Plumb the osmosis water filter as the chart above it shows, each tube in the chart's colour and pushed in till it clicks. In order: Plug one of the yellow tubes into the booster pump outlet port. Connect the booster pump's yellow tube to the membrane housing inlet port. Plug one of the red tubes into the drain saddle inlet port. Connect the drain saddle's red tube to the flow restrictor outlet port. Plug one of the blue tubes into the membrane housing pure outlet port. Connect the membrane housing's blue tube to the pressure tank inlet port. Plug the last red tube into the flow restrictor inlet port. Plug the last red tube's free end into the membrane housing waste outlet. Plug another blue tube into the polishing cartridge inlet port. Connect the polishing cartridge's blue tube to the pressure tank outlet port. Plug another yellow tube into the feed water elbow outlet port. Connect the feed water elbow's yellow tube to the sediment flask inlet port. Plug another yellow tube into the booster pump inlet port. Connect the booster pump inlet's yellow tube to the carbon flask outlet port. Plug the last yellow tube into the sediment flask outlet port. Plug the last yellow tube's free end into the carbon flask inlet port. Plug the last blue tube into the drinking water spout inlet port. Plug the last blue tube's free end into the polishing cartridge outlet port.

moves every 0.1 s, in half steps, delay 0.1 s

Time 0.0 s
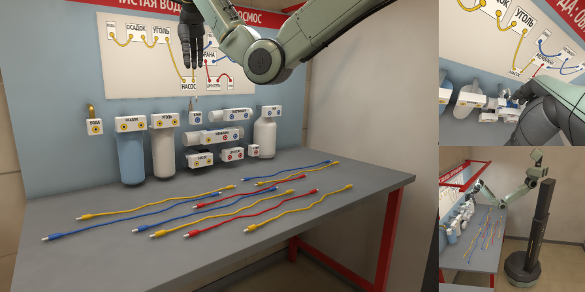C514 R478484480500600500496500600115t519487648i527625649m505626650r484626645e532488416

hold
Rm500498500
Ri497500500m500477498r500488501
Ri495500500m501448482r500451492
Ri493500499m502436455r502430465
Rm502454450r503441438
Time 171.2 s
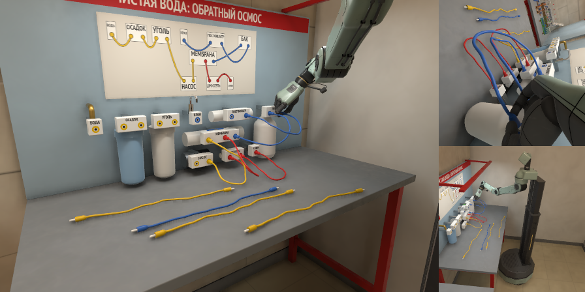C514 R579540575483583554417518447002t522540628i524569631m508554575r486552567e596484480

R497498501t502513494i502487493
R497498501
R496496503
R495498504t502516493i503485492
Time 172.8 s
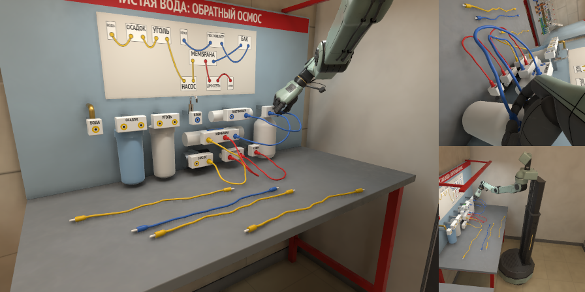C514 R578539577483582554417517447000t523542627i528568630m508554576r486551568e596480481

Ri494501499
R501502494496500495500t500500499i499500499
R504502493492502493500t500500499i499500499
R506502489490502492500t500497500i499503499
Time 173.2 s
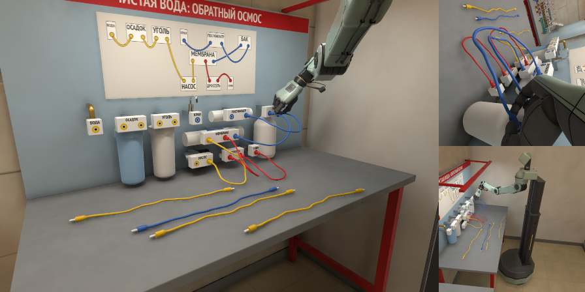C514 R578539576484583553417518447004t522539628i525570631m508554576r486551568e596481481

R507502488490502492500t500497500
R504502493493502496500i499502499
Ri499503500m500499505r500498504
Rt500501501m500500507r500497507
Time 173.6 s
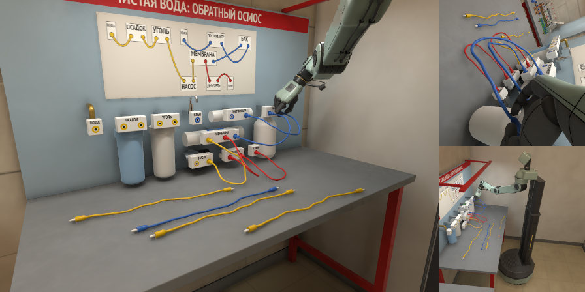C514 R580540574488587548417518447008t522536627i524572630m508554576r486551568e595480482

R500498500m500500507r500497508
Rm500500507r500499507
Rm500499506r500500505
Rm500500503
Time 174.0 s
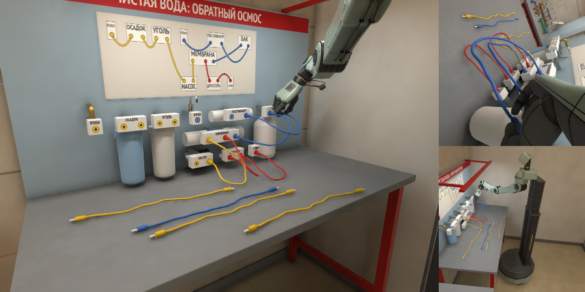C514 R580540574488587547417518447008t522537628i524575630m508554584r487548577e595480482

R501502498m500500502
Rt500502500i500498500m500499502
Rt501504500i501495500
hold
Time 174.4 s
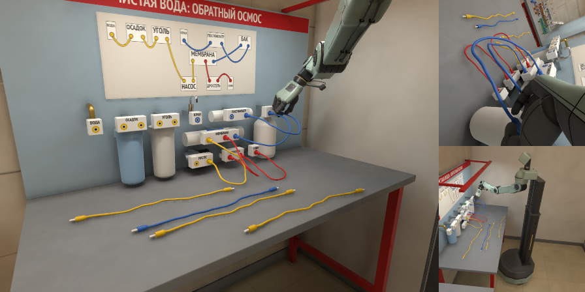C514 R580540573488587547417518447006t522538628i524574630m508553589r487548579e595480482

Rt500503500i500495500
Rt500502500i500495500
Rt500502500
Rt500498500i500498500
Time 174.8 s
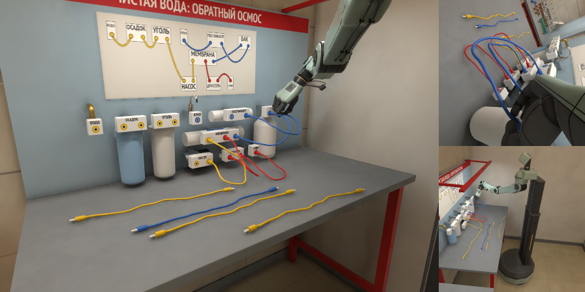C514 R580540573488587547417518447000t522541629i524568631m508552590r487548579e595480482

Rt500506497i501494496m500500499r500500499
Rt502516491i503485490m500500496r500501497
Rt504525485i505478484r500500496
Rt504525485i505477484m500500496
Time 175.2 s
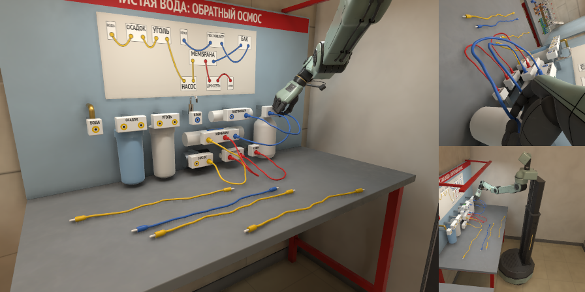C514 R580540574488587547417518447000t523543627i526565629m508552587r486549577e595480482

Rt503524486i503478485m500500496r500500497
R496498503t502520489i503482489m500500496r500500497
R493498510t502517492i503485492m500500496r500500497
R490496518t501514494i502487494m500500496r500501497
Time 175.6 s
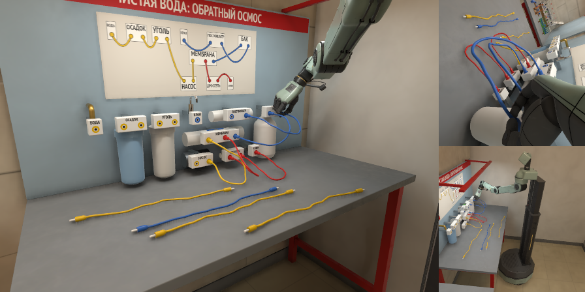C514 R580540573488587547417517447000t523544627i526564629m508552583r486549574e595480482

R486496522t502516492i503485492m500500496r500501497
R483496527t503519490i504483489m500500496r500501497
R479496530t503522488i504481487m500501497r500501497
R478494529t503524487i505478486e491406525
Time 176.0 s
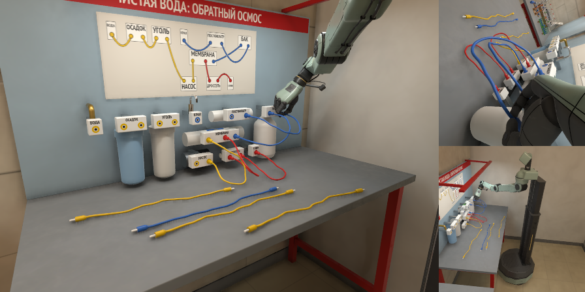C514 R580540574488588546417517446000t523544627i525565629m508552578r486549570e596471485

R477492526t504525486i505477485m500501499r500502498e492426519
Ri504477486
hold
hold
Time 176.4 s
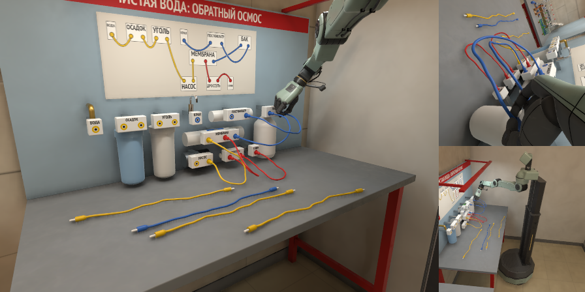C514 R580540575487587547418517446000t523544626i526565628m508554576r486551568e596457489

hold
R479496525t503523488i504478487e488530493
R484498521t502515493i502487493m500499504r501498503e491496500
R485498519t500501500i500502500m499500508r500499504e493466505
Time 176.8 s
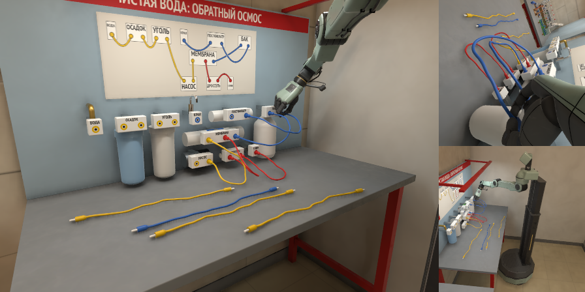C514 R580540575487587547418517446000t523545626i526565628m508554576r486552567e596460488

R486498517t499493502i498510502m499499512r500499508e487594477
Rt499492503i498511503r500499508
R482500513t499492503i498508502m500500506r501499507
R481508501t500497501i499503501r501500506
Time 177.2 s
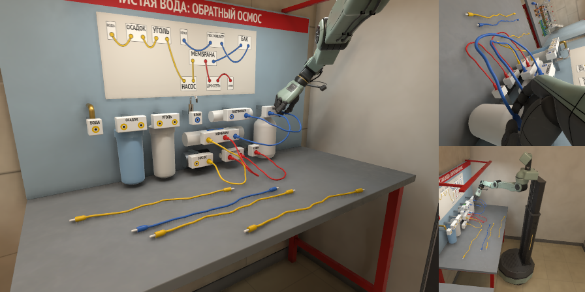C514 R580538577485586550418517446007t522538628i524576631m508552588r486548574e596470486

R488510493t500501500i499500500r500500507
Rt500501500i500498500r500500507
R499512497r500501507e500352541
R499512502497500496500r500502504e504348539
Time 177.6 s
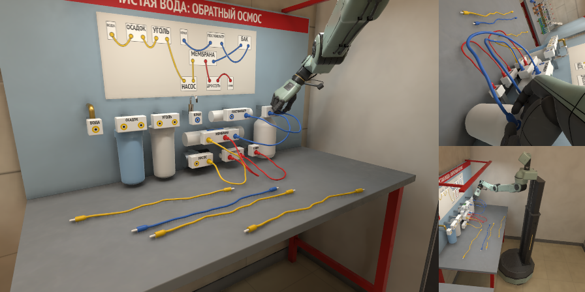C514 R578538577487587548417517447008t522537629i523577631m508553589r487547581e595473485

R496512495500500496500r500501503e494548485
R497510489
Rr499501501
Rr499501501
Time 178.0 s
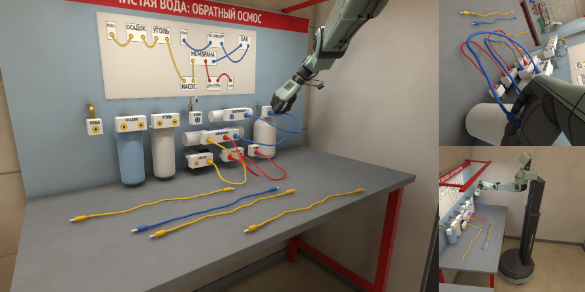C514 R578538577487587548417517447008t522538629i523576631m508553589r487548584e595471485

Rr499501500
Rr499501499
hold
R497510501i500499500r499500497
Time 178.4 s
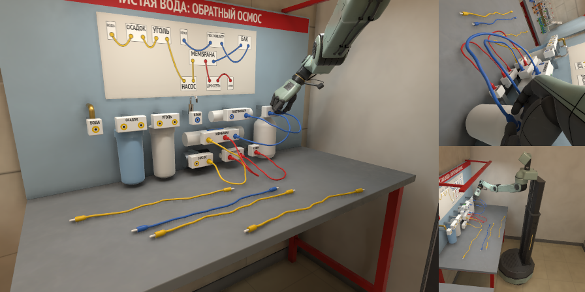C514 R578538576487587548417517447008t522538629i523576631m508553589r487549584e595474484

Rt500503500i501495500r500500497
R500508500t500504500i501494500r500499497
Ri501494500
Rt500498500i500494500
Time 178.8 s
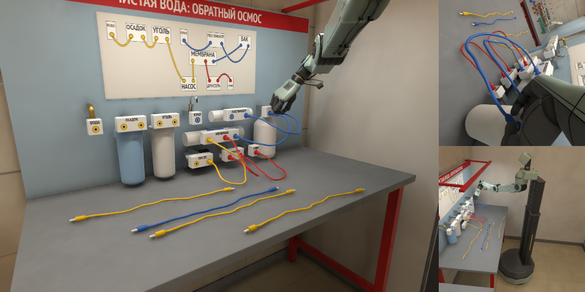C514 R578538576487587548417517447004t522539629i524572631m508553590r486549581e595474484

Ri500494500
Rt501506496i501494496m500500499r500500499
Rt502517491i503486490m500500496r500500497
Rt503525485i505478483r500500496
